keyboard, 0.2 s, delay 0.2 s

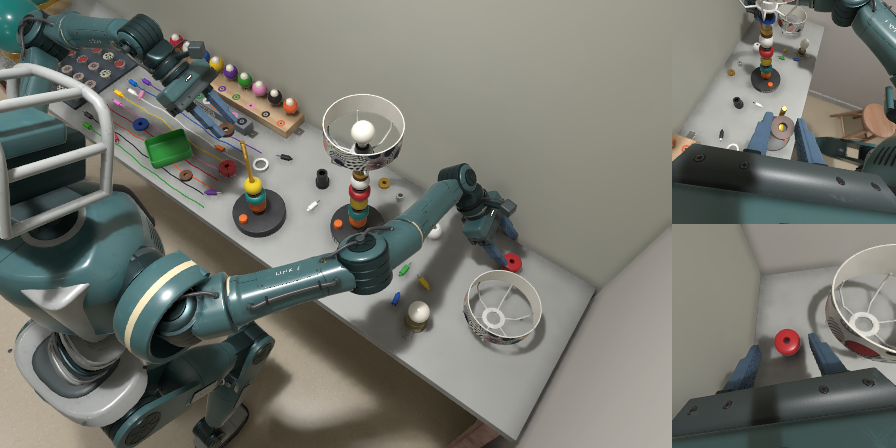R 367 961 536, 62 71 -33, -46 -1 -89, 66. L -221 729 679, 61 71 -34, -49 0 -87, 31. Base. Camera 1026, 0 85 53, 100 1 0

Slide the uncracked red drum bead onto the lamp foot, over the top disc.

L> d8 f1 s4 x7
